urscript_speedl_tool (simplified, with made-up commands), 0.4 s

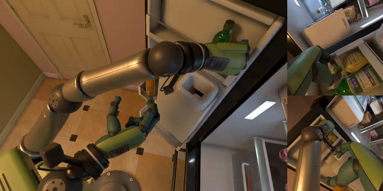R -32 341 188, 9 17 98, 100 -1 -9, 63, tips 15 8 125, 24 85 125, 7 85 125, -10 40 66, -21 40 59. L 235 310 323, 59 23 78, -80 -1 61, 5, tips 16 -33 124, 15 -60 125, 7 -45 62, -10 -43 56, -22 -42 51. Camera 1901, -2 86 52, 100 2 0

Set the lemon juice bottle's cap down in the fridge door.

right: speedl(in_tool([0.000, 0.000, 0.000, 0.00, 0.00, 0.00]), a=5)
right: rq_move(90)
right: set_thumb([0.000, 0.000, 0.000])
right: set_index([0.000, 0.000, 0.000])
right: set_middle([0.000, 0.000, 0.000])
right: set_ring([0.000, 0.000, 0.000])
right: set_little([0.000, 0.000, 0.000])
left: speedl(in_tool([-0.008, 0.001, -0.002, 0.04, 0.00, 0.01]), a=5)
left: rq_move(255)
left: set_thumb([0.000, 0.000, 0.000])
left: set_index([0.000, 0.000, 0.000])
left: set_middle([0.000, 0.000, 0.000])
left: set_ring([0.000, 0.000, 0.000])
left: set_little([0.000, 0.000, 0.000])
